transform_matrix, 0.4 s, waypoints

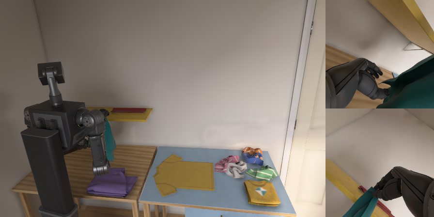R 438 -24 1252, 77 28 -58, 54 19 82, 0, tips 12 30 106, 18 41 105, 4 41 107, -11 39 103, -23 40 92. L 483 25 988, 25 -93 -26, -95 -29 14, 36, tips 13 -15 105, 18 -63 106, 3 -64 105, -10 -64 102, -23 -66 92. Base. Camera -928 -1002 1906, 87 33 -36, 33 -94 -5
right matrix: -0.342 0.544 0.766 0.438 0.940 0.194 0.282 -0.024 0.004 0.817 -0.577 1.252; gripper: 0.000; thumb: 0.012 0.030 0.106; index: 0.018 0.041 0.105; middle: 0.004 0.041 0.107; ring: -0.011 0.039 0.103; little: -0.023 0.040 0.092
left matrix: 0.202 -0.948 0.245 0.483 -0.210 -0.287 -0.935 0.025 0.957 0.137 -0.257 0.988; gripper: 0.036; thumb: 0.013 -0.015 0.105; index: 0.018 -0.063 0.106; middle: 0.003 -0.064 0.105; ring: -0.010 -0.064 0.102; little: -0.023 -0.066 0.092
base: 0.000 0.000 0.000

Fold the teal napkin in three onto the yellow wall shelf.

right matrix: -0.343 0.544 0.766 0.438 0.939 0.195 0.282 -0.024 0.004 0.816 -0.577 1.251; thumb: 0.014 0.050 0.099; index: 0.017 0.032 0.102; middle: 0.004 0.034 0.103; ring: -0.011 0.038 0.103
left matrix: 0.203 -0.948 0.246 0.490 -0.212 -0.288 -0.934 0.005 0.956 0.137 -0.260 0.985; thumb: 0.012 -0.015 0.105; ring: -0.010 -0.064 0.103
